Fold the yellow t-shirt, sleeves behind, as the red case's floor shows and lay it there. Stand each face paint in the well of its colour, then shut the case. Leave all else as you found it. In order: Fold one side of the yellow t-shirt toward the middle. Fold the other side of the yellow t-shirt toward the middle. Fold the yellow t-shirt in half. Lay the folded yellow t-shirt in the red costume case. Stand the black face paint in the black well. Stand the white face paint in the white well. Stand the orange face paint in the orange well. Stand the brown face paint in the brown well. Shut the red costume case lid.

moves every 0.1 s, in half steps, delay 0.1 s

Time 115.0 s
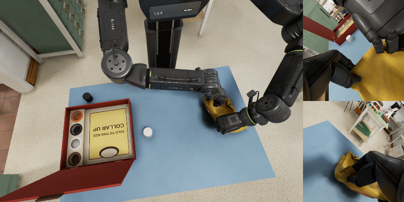C567 R558656321486599498598514513003t512530605i518545606m504545605r489541603l477541591e468600325 L562656291501600500599499514004t514473604i518456606m505458606r490461603l477461592e619593355

R487480501 L487480501
R492486500500500502500 L492486500
R496492501500500502500 Lt503464482
L498496502
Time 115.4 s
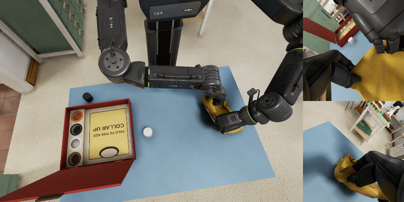C567 R556653320483599498598517513003t512530605i518545606m504545605r489541603l477541591e467598324 L560653291500600500599500513004t514473605i518456606m505458606r490462603l477461592e619592354

hold
hold
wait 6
Lm500512493
hold
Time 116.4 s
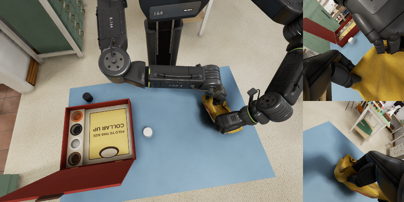C567 R556653320482598498598518513003t512530605i518545606m504545605r489541603l477541591e468597324 L560652291500600500599500513004t515473605i518456606m505458606r490461603l477461592e619591354

hold
Li497522489
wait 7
L498498502
R498494502e500490498 L498494502
R498484502e500478498 L498482502e497484495
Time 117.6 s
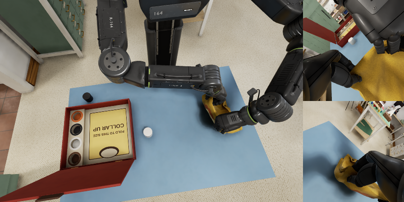C567 R556653320482598498598518513003t512530605i518545606m504545605r489541603l477541591e468597324 L560652291500600500599500513003t515473605i518456606m503459606r490462602l477461592e619591354

R498468502e500466498 L498468502e496468497
R497454504e500456500 L498452502e496456497
R497440504e500448500 L497440504e496448497
R497436504e500442500 L497436504e498444498
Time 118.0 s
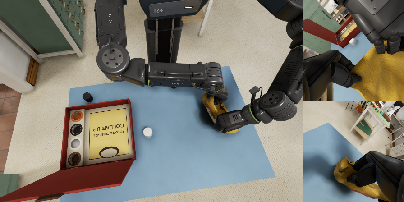C567 R556648320482598498598518513003t512530605i518545606m504545605r489541603l477541591e468592324 L560648291500600500599500513003t515473605i518456606m503459606r490462602l477461592e619587354

R498436502e500442500 L497436504e498444498
R498442502e500444500 L498442502e496446497
R498444502e500446500 L498444502e496448497
R497446504e500448500 L498446502e496450497
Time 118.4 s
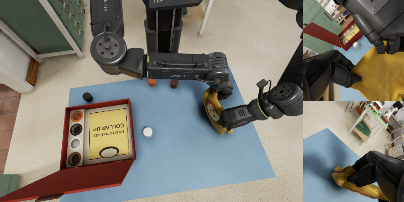C567 R556638320482598498598518513003t512530605i518545606m504545605r489541603l477541591e467582324 L560637291500600500599500513003t515473605i518456606m503459606r490462602l477461592e619577354

R497446504e500450500 L498446502e496450497
R497450504e502452500 L498450502e496452497
R498450502e502452500 L498450502e496452497
R498452502e502454500 L497450504e496454497
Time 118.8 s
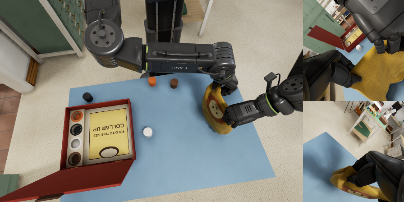C567 R556629320482598498598518513003t512530605i518545606m504545605r489541603l477541591e467573324 L560628291500600500599500513003t515473605i518456606m503459606r490462602l477461592e619568354

R498452502e502454500 L497452504e496454497
R497452504e502454500 L497452504e496454497
R497450504e502452500 L498450502e495454497
R497450504e502452500 L498450502e495452497
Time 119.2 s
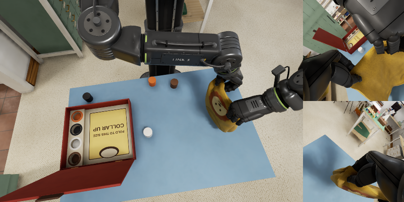C567 R556621320482598498598518513003t512530605i518545606m504545605r489541603l477541591e467565324 L560620291500600500599500513003t515473605i518456606m503459606r490462602l477461592e619560354

R498458502e502454502 L498458502e493456496
R498472502e502468502 L498472502e495468497
Le495484497
L500494502
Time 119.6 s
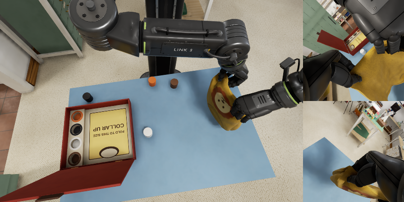C567 R556613320482598498598518513003t512530605i518545606m504545605r489541603l477541591e468557324 L560613291500600500599500513003t515473605i518456606m503459606r490462602l477461592e619552354

hold
hold
hold
R497496504
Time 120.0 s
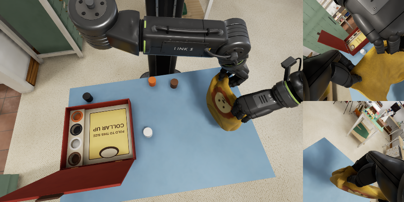C567 R556613320482598498598518513003t512530605i518545606m504545605r489541603l477541591e468557324 L560613291500600500599500513003t515473605i518456606m503459606r490462602l477461592e619551354

hold
hold
hold
hold
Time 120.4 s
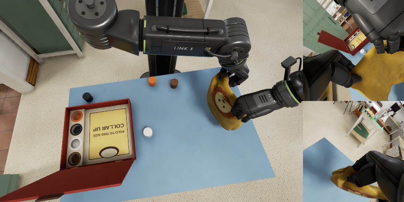C567 R556613320482598498598518513003t512530605i518545606m504545605r489541603l477541591e468557324 L560613291500600500599500513003t515473605i518456606m503459606r490462602l477461592e619551354

hold
hold
hold
hold
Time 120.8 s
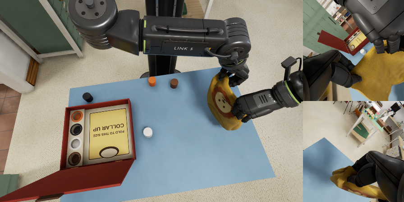C567 R556613320482598498598518513003t512530605i518545606m504545605r489541603l477541591e468557324 L560613291500600500599500513003t515473605i518456606m503459606r490462602l477461592e619551354

hold
hold
hold
hold
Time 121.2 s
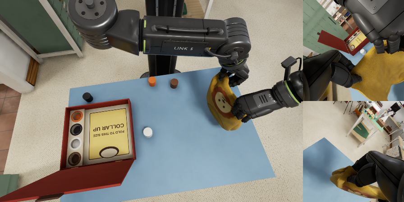C567 R556613320482598498598518513003t512530605i518545606m504545605r489541603l477541591e468556324 L560612291500600500599500513003t515473605i518456606m503459606r490462602l477461592e619551354

hold
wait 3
R491496502500496500500 L493496503500496500500
R487492501498494502500 L489494502500492502500
R482492500498490502500 L487494501500490502500
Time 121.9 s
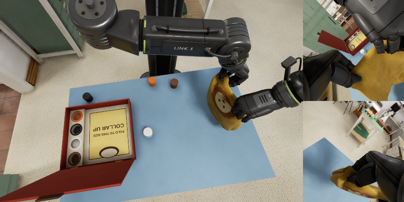C567 R556613320482598498597518514003t512530605i518545606m504545605r489541603l477541591e467556324 L560612291500600500599500514003t515473605i518456606m503459606r490462602l477461592e619551354

R478494497500488502500 L488496500500488502500
R474496497499486504500 L488498500500488502500
R473498494499486504500 L488498500500486502500
R472498496499486504500 L486498499500484502500
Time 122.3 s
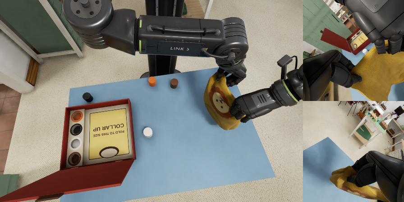C567 R553612320481598496596519520003t512530605i518545606m504545605r489541603l477541591e465556324 L558612290499600500598501520004t515473605i518456606m503459606r490462602l477461592e619551354

R472498496499484504500 L486498499498484502500
R470498496499484506500 L486496499497482504500
R469498494499482506500m500492496 L486496499497482504500
R467498493499482506500 L486496499499482504500
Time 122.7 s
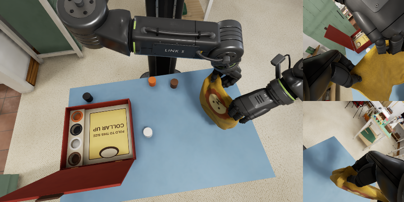C567 R548612318479598494593522529002t512530605i518545606m504545605r489541603l477541591e463555323 L556612290497600499596503529003t515473605i518456606m503459606r490462602l477461592e620551355

R465498493497480505500 L486498499500480502500
R465498493497480505500 L485498501500480502500
R463498492497480505500 L484498501498478502500e500490498
R463498492497478505500 L484498501497478504500e499488496
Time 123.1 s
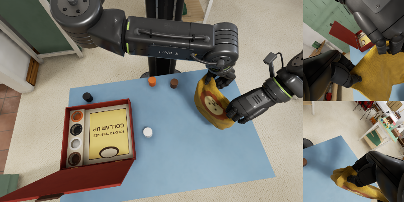C567 R542612317477597490589525539002t512530605i518545606m503545605r489541603l477541591e460554323 L554612289496600499591505540004t515473605i518456606m503459606r490462602l477461592e621550355

R463498492497478505500t505536481 L482496500497478504500
R461498490497478505500 L481498502497478504500
R462498488497478505500 L481498502497478504500
R460498488497476505500m501492496l500499500e487476495 L481498502497476504500
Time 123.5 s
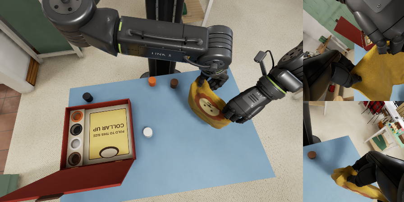C567 R536612315476596485582528550002t512530605i518546606m503545605r489541603l477541591e457553323 L551612289494600497585507552004t515473605i518456606m503459606r490462602l477461592e621548355

R460498488496476507500e489464494 L479496502497476504500
R458496487494476507500e485464495 L479496502497474504500
R460496488495476505500i498478490e484468497 L477496501497474504500
R460496488495474505500e486470497 L479498504497474504500
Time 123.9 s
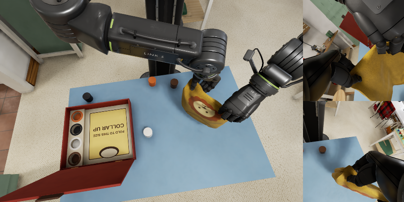C567 R530611312475595479573533560002t512530605i518546606m503545605r489541603l477540591e455549323 L548611289493600494577509563004t515473605i518456606m503459606r490462602l477461592e621547355

R458498487495474505500e484474499 L476498505498474502500
R458498485495474505500t505536480m501492496e488484500 L476498505498474502500
R460498486495476505500e488478500 L476498505496474501500
R459498483495476505500e488474500 L476498505495474503500
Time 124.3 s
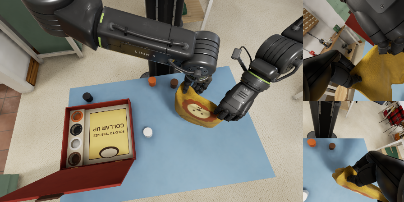C567 R523611309476593473562536570002t512530605i517546606m503544604r489541603l477540591e451544322 L545611289492599492566511574004t515473605i518456606m503459606r490462602l477461592e620549354

R459498483493474505500e488474500 L476498505495474503500
R460498484493474505500e485480501 L476496505495474503500
R460498486493474505500e487482501 L475496503495474503500
R462496484493476505500e487474501 L474498505496474501500
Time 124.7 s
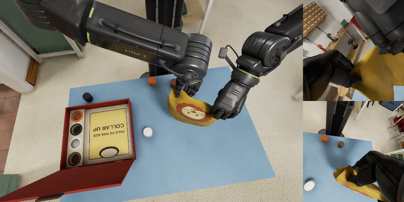C567 R516611306478591466550540577002t513530605i517546606m502544604r490540603l477540591e449540322 L541611289492599488554514583004t515473605i518456606m503459606r490462602l477461592e618554354

R462498484493476505500e489478502 L474498505496474501500
R462498484493476503500e485484503 L474500507496474501500
R464498484495476503500 L476498505496476501500
R464498484493476503500 L474498507496476501500
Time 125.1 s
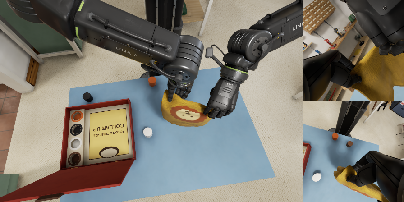C567 R510611302482590459537545582002t513530605i517546606m502544604r490540603l477540591e446536323 L537611290493599485540517590004t515473605i518456606m503459606r490462602l477461592e615559353

R466498485493476503500 L474498507496476501500
R466498485493476503500 L474498507496476501500
R466498485493478503500i499478489 L476498507496478501500
R468498485494478501500 L476498507496478501500
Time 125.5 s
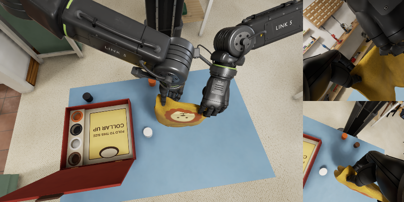C567 R504611299487588454524548584002t513531605i517546606m502544604r490540603l477540591e442535324 L532611290495598482527519594004t515473605i518456606m503459606r490462602l477461592e610563351

R470498486494480501500 L476498507496478501500
R472498486494480501500 L476498505496478499500
R472498486494480501500 L478498506496480499500e464508484
R474498486494480501500 L478498506496482499500
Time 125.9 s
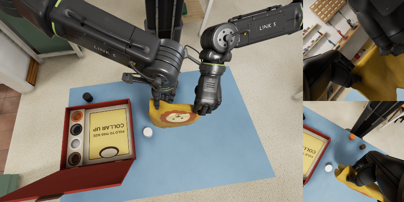C567 R499611296493586450513551585002t513531605i518546606m502544604r490540603l477540591e439535325 L528611291497598479514521597004t514473605i518456606m503459606r490462602l477461592e605567349

R476498487494482501500 L478498508498482500500
R478498487494482501500 L478498506498482500500e466492479
R478498487496484501500 L478498508498482502500e466468468
R480498490496484501500 L474498507498484502500e461428451
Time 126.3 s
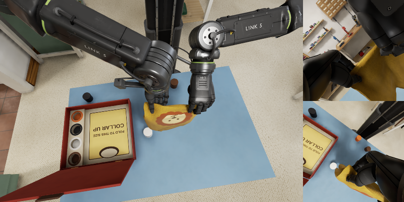C567 R495611293498584446503554584002t514531605i518546606m502544604r490540603l477540591e436535326 L524610292499597477503523597003t515473605i518456606m503459606r490462602l477461592e599568347

R480498490496486501500 L480498506498486500500m502512494e455394444
R482498490496486499500 L485496503498486498500t503463481e449392449
R484498490496486499500 L491496502498486498500e449404461
R487498493496488499500 L491496504498486500500e448430473
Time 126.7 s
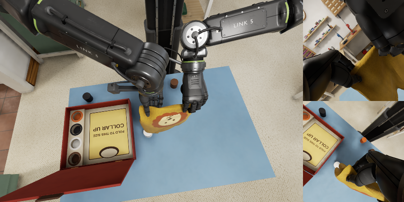C567 R492610290503583445495556583002t514531605i518546606m502544604r490540603l477540591e433534327 L520610292501597475495525597003t515473605i518456606m502459606r490462602l477461592e591553338

R489498496496488501500 L491496504498488500500e453442480
R492498498 L495496503498492500500e464466488
R496498499498496500500 Le481482494
hold
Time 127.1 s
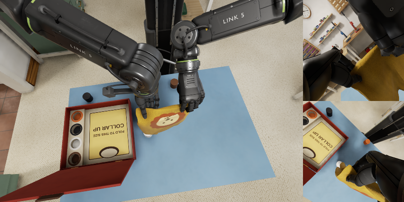C567 R489610289507582443489557581002t514531605i518546606m502544604r490540603l477540591e432534328 L519610292503597474488526596003t515473605i518456606m502460606r490463602l477461592e583542334

R502498502 L502500502
hold
hold
hold
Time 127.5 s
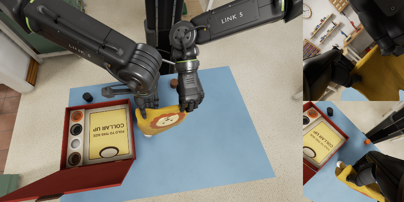C567 R489610289508582443489557581002t514531605i518546606m502544604r490540603l477540591e431534328 L519610292503597474488526596003t516473605i518456606m502460606r490463602l477461592e583541334

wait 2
B500497500
B500489500
B501478500
B501466500
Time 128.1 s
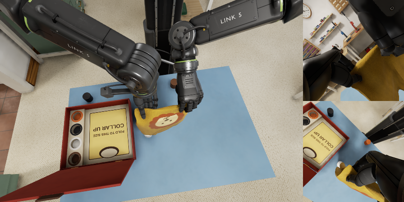C567 R488610289507582443489557581002t514531605i518546606m502544604r490540603l477540591e430534328 L517610292503597474487526596003t516473605i518456606m502460606r490463602l477461592e581542334

B501456499
B501449499
L493498503 B501444499
B501440500
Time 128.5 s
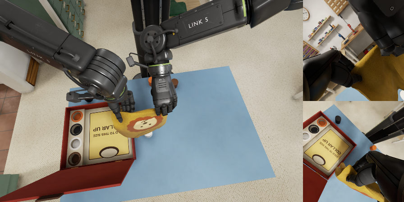C567 R468610286508582443490557581002t514531605i518546606m502544604r490540603l477540591e413534326 L497610290503597474488526596003t516473605i518456606m502460606r490463602l477461592e564542331

B501439500
B501441500
B501445499
B501450499
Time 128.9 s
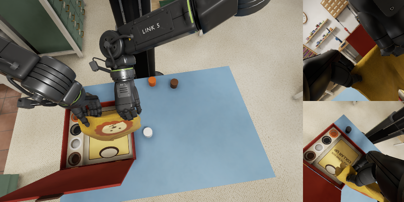C567 R443610283508582443490557581002t514531605i518546606m502544604r490540603l477540591e389534323 L473610287503597474488526596003t516473605i518456606m502460606r490463602l477461592e540542328

B501458499
B501468500
B501479500
hold
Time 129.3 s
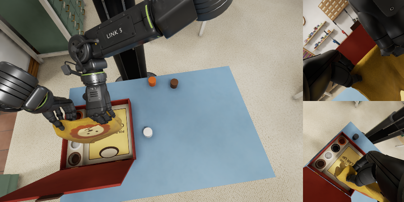C567 R427610281508582443490557581002t514531605i518546606m502544604r490540603l477540591e371534320 L456610284504597474488526596003t516473605i518456606m502460606r490463602l477461592e523541326

hold
hold
hold
hold
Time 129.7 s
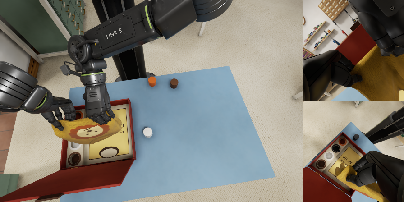C567 R427610281507582443490557581002t514531605i518546606m502544604r490540603l477540591e369534320 L456610284503597474488526596003t516473605i518456606m502460606r490463602l477461592e521541326

hold
hold
R502498502
L505498503
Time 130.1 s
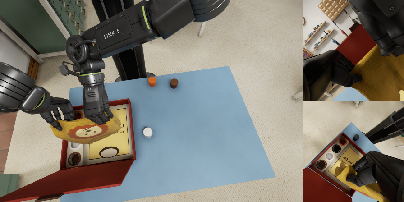C567 R426610281508582443490557581002t514531605i518546606m502544604r490540603l477540591e368534320 L455610284503597474488526596003t516473605i518456606m502460606r490463602l477461592e520542326

hold
hold
hold
hold
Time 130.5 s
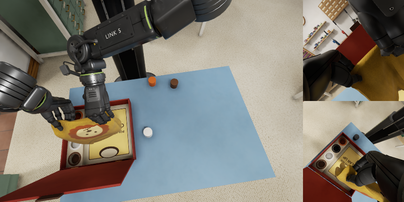C567 R427610281507582443490557581002t514531605i518546606m502544604r490540603l477540591e369534320 L456610284503597474488526596003t516473605i518456606m502460606r490463602l477461592e520541326

hold
hold
hold
hold
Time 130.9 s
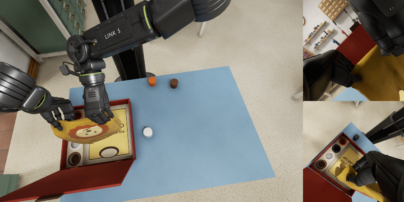C567 R427610281508582443490557581002t514531605i518546606m502544604r490540603l477540591e369534320 L456610284503597474488526596003t516473605i518456606m502460606r490463602l477461592e520541326

hold
hold
R501498496 L501500496498500500500
R500500488 L502500490496500499500
R502502482 L502502482494500499500
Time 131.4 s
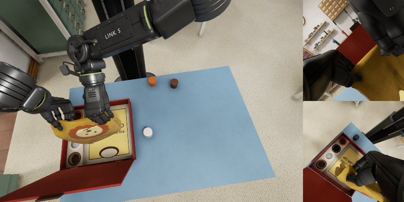C567 R427610281507582443490557581002t514531605i518546606m502544604r490540603l477540591e369534320 L456610284503597474488526596003t516473605i518456606m502460606r490463602l477461592e520542326

R500502480 L503502478494498499500
R501504476 L503504478492498498500
R499506475 L503506476492498498500
R501508474 L503510476490500500500
